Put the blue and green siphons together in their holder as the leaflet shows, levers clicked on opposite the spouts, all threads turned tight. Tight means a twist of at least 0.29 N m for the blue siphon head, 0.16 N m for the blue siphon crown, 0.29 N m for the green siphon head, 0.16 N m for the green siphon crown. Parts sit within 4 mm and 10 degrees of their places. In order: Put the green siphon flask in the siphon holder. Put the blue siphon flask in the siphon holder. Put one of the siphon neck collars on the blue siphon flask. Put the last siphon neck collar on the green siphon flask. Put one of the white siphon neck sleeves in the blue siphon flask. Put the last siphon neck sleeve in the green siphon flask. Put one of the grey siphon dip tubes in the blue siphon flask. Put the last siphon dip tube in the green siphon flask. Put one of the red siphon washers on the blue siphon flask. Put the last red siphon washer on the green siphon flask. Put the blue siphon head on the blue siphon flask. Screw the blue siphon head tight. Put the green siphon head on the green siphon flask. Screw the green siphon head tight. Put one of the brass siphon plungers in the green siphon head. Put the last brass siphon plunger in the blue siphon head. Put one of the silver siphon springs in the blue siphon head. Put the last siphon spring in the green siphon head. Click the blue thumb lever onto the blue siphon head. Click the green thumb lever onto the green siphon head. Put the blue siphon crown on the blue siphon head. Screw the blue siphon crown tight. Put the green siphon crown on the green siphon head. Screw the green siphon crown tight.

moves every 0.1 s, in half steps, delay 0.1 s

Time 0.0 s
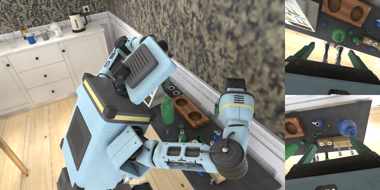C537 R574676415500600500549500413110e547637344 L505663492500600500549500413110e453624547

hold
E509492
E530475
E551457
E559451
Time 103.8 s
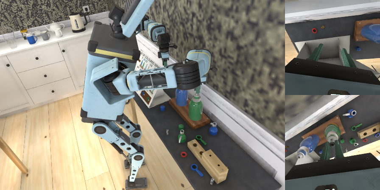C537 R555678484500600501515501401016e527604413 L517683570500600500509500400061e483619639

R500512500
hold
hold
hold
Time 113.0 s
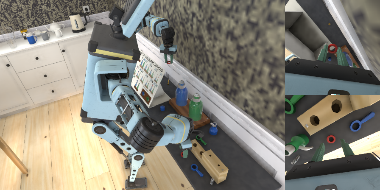C537 R527727418500600500515500401052e485631368 L525672568501600502590500456030e488610635

L530456403498522500500e564466424
L528460400498522500500e561472418
L529470396500524502500e560478410
L529480398500524500500
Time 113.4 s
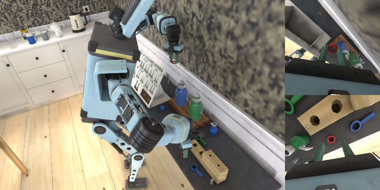C537 R527727418500600500515500401052e485630368 L531662547501600501581500441030e503603618

L529500398500522500500
L526522406500520500500
L519548432500516500500
L512564463500510498500
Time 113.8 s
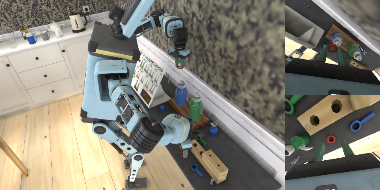C537 R527727418500600500515500401052e485631368 L537661525500600501570501429030e514603598

L505556486
L502538496
L500520500
L500510500
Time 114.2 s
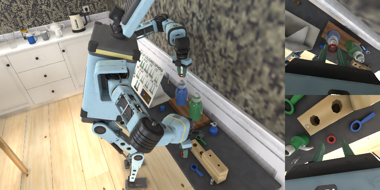C537 R527727418500600500515500401052e485631368 L539672520500600501567501426030e517609593

Le498492502
hold
hold
hold
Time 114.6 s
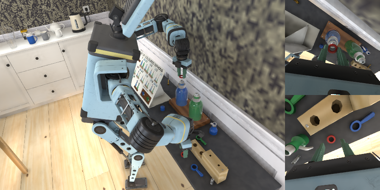C537 R527727418500600500515500401052e485630368 L539673520501600501567500426030e517609593

hold
R502514504 L500512500
R503530506 L500526498
R504536504 L500534496
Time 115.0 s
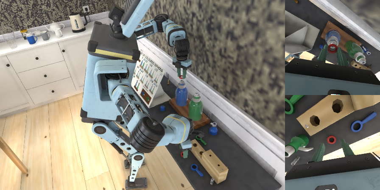C537 R527729419500600500515500401052e486631368 L539675520500600501567501426030e517609593

R502528502 L500530496500502500500
R500516502 L500526500
R500508502 L500520500
hold
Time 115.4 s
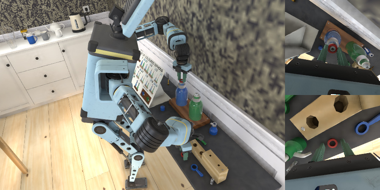C537 R527734419500600500515500401052e489633370 L539681520500600501566501425030e518613592

hold
L500500500
R500500500500500500460
R500500500500500500460
R500500500500500500460
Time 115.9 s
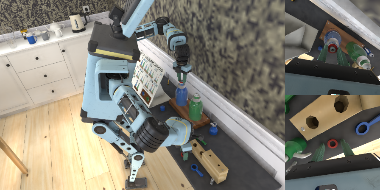C537 R527735419500600500515500401046e489633370 L539682520500600501566501425030e518614592

R500500500500500500468
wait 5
L502500502
hold
hold
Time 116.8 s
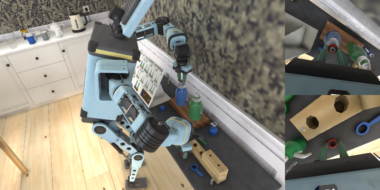C537 R527735419500600500515500401031e489633370 L539682520500600501566501425030e518614592

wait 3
L500502500
hold
L500502500
L500502500500500500516
hold
hold
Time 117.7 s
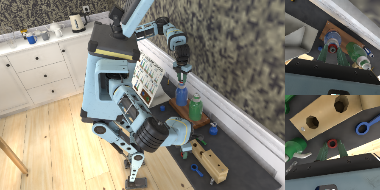C537 R527735419500600500515500401031e489633370 L539683520500600501566501425032e518614592

hold
hold
hold
R500486500 L500486500
R500468500 L500468500
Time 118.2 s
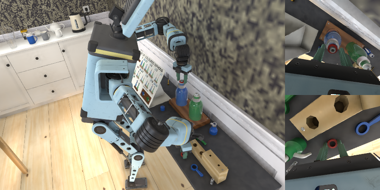C537 R527734419500600500515500401031e489633370 L539683520500600501566501425046e518614592

R502442504 L498444502500508500500
R505422513 L496428504500518500500
R512408523 L493418509500526500500
R515406534500500500500 L490420519500532502500
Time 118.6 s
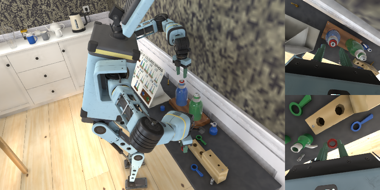C537 R528720421501600500515500401031e485630368 L539670521501600501559500419046e517609593

R520410544e519474506 L481428530500534502500
R525412553 L472438541500536502500e475470546
R526416559 L462458554500536500500e470478555
R528422563 L457478564500536500500
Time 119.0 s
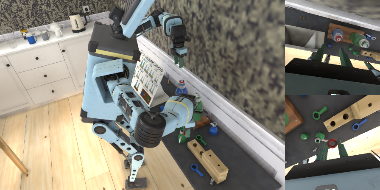C537 R532701431501600500515500401031e488625369 L534655528500600500536500407046e513602600

R531428568 L455496568500536502500
R533430572 L455506570500534502500
R535434574 L457508564500530502500
R534438576 L462508554500524502500
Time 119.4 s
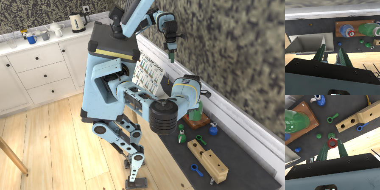C537 R538685445501600499515499401031e501619376 L524654542501600500511500401046e505603615

R536440578 L472506539500514502500
R536442580 L483504524502506500500
R536446582e555466570 L493502511
R538450582502500498500e549464573 Le498494502
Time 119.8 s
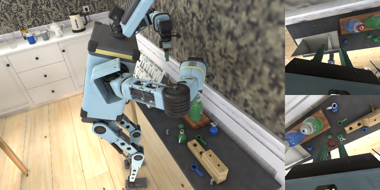C537 R546672462500600499515499401031e514613389 L519655550500600500501500400046e499605624

R540462583e546474577
R538476580e542484577 L500500500
R528508563
R518534542
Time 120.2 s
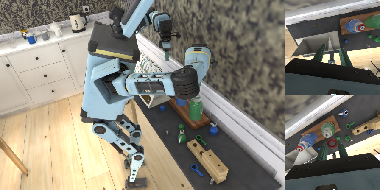C537 R554665480501600499515499401031e524607406 L519655550500600500502500400046e498604624

R508540517
R502530504
R500518500
hold
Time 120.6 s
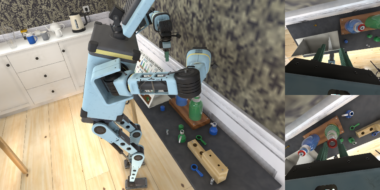C537 R555672483501600500515500401031e528610411 L519655550500600500502500400046e498605624

R500502500
hold
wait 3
R500514500
R498530502
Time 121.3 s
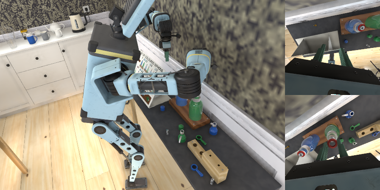C537 R555673483501600500515500401031e528611411 L519655550500600500502500400046e498605624

R498538502
R500534502
R500528500
R500520500
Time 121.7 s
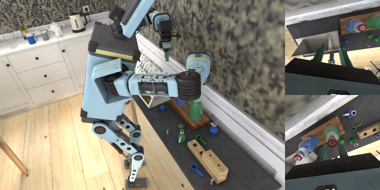C537 R555680484501600500515500401031e528614411 L519655550500600500502500400046e498605624

R500510500
hold
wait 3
R502500500
hold
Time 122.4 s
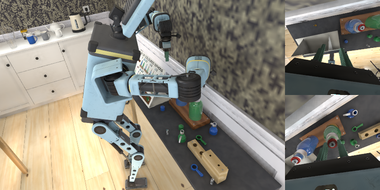C537 R555682484501600500515500401031e528616412 L519655550500600500502500400046e498605624

hold
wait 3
R500500502
hold
hold
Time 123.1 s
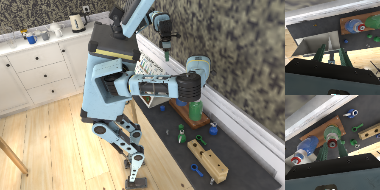C537 R555682484501600500515500401031e529616412 L519655550500600500502500400046e498605624

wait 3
R502502500
R502504500
Re500494502
R500502500498500500515
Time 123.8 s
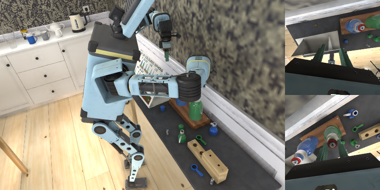C537 R555683484501600500515500401031e529616412 L519655550500600500502500400046e498605624

hold
R500502500500500500500
hold
hold
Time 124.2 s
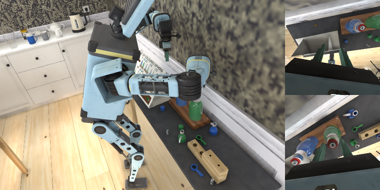C537 R555683484501600499515499401046e529615413 L519655550500600500502500400046e498604624

hold
R500488500
R500474498
R501454488500506500500
R502444476500512500500
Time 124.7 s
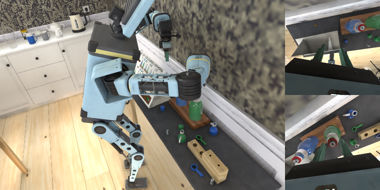C537 R555680484501600499515499401046e528614412 L519655550500600500502500400046e498604624

R507448450500518500500
R509462429500524502500e469482447
R510476427502522502500e469490449
R509482437500518502500e472494457
